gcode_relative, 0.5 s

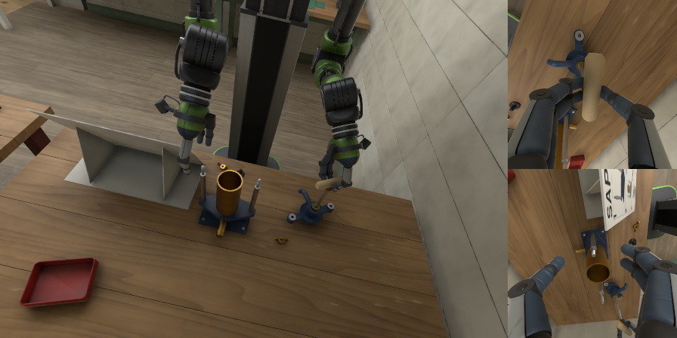R 535 -89 281, 0 0 -100, -100 8 0, 82, tips 0 -50 146, 12 49 146, -12 49 147. L 473 277 216, 21 12 -97, 84 48 24, 16, tips 0 16 145, 12 -17 146, -12 -16 147. Base. Camera 903 57 742, -62 0 -79, -18 97 14

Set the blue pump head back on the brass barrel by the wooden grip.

T1 G91 G1 X-9.0 Y-31.0 Z12.6 A-0.1 B0.0 C-1.1 S82.1
T2 G91 G1 X-0.2 Y-9.7 Z80.9 A-1.8 B3.2 C-0.3 S1.0
T2 M100 (index) 0.0 1.0 0.2
T2 M100 (middle) 0.0 1.3 -0.7
